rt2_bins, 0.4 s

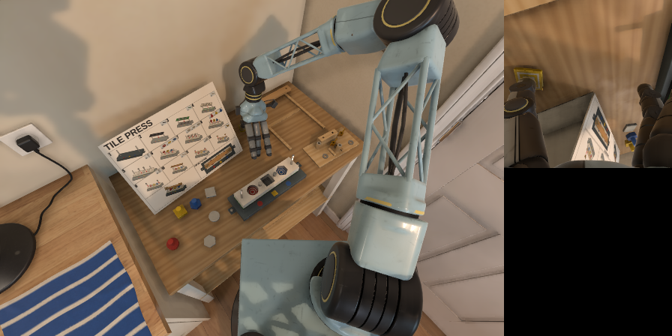R 643 226 847, -22 6 -97, -91 -36 19, 152, tips 0 -94 176, 30 125 157, 0 91 178, -30 124 157. Base. Head 1 59. Camera 8 205 1646, 52 1 -85, 2 -100 0

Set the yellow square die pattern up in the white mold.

0 112 110 128 128 128 128 12 128 128 128 128 128 128 128 128 128 128 128 128 128 128 128 128 128
